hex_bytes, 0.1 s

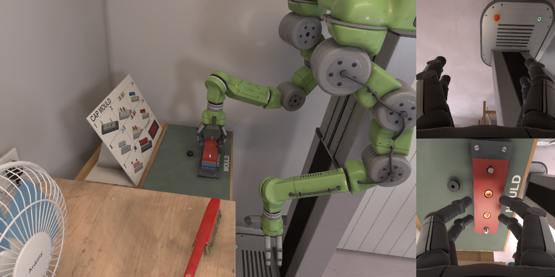R 71 622 975, 0 100 0, 100 0 -1, 44, tips 18 -30 147, 18 30 147, -18 31 147, -18 -31 147. L 301 824 654, 17 99 -1, 5 0 100, 126, tips 18 74 147, 18 -74 147, -18 -74 147, -18 74 147. Base. Camera 1520, 5 53 85, 100 -10 0

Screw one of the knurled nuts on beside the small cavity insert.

83C79F7F67E98015C0BCE8007E08008008338018008308018007D0801800800800800800800000800800800800800800800800800800800800800800800
